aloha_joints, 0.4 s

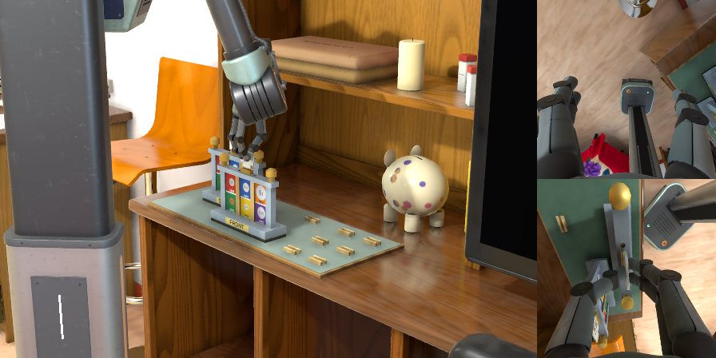R joints -9 21 112 26 -105 -125, 350 -302 196, -7 8 -99, -69 72 11, 0, tips 0 -7 144, 12 7 146, -12 7 146. L joints 37 -9 69 -8 -106 93, 599 164 285, 0 0 -100, 0 -100 0, 126, tips 0 75 145, 12 -74 147, -12 -74 147. Torso joints 945. Base. Camera -1648 -490 741, 95 7 -29, 7 -100 0
[0.652, -0.159, 1.197, -0.132, -1.853, 1.631, 1.00, 0.000, 0.075, 0.145, 0.012, -0.074, 0.147, -0.012, -0.074, 0.147, -0.162, 0.365, 1.960, 0.454, -1.832, -2.175, 0.00, 0.000, -0.007, 0.144, 0.012, 0.007, 0.146, -0.012, 0.007, 0.146, 0.945, 0.000, 0.000, 0.000]

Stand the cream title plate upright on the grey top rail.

[0.651, -0.159, 1.198, -0.132, -1.853, 1.631, 1.00, 0.000, 0.075, 0.145, 0.012, -0.074, 0.147, -0.012, -0.074, 0.147, -0.162, 0.353, 1.942, 0.440, -1.817, -2.187, 0.00, 0.000, 0.020, 0.127, 0.012, -0.017, 0.133, -0.012, -0.016, 0.133, 0.945, 0.000, 0.000, 0.000]
